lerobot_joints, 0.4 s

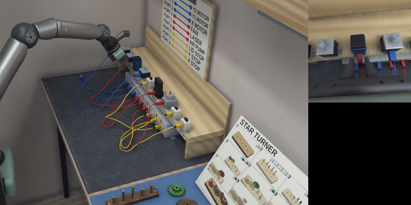R joints 49 42 -19 68 -2 39 27, 368 -674 142, 5 -58 -82, -100 -8 0, 26. Torso joints 435. Camera -1267 -195 1025, 79 -30 -54, -33 -94 4
{"j1.pos": 49.0, "j2.pos": 42.3, "j3.pos": -19.4, "j4.pos": 67.8, "j5.pos": -2.3, "j6.pos": 39.0, "j7.pos": 27.0, "grip.pos": 23, "t1.pos": 435.1}

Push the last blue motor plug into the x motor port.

{"j1.pos": 48.7, "j2.pos": 40.5, "j3.pos": -19.1, "j4.pos": 69.1, "j5.pos": -2.4, "j6.pos": 39.3, "j7.pos": 26.1, "grip.pos": 23, "t1.pos": 435.1}
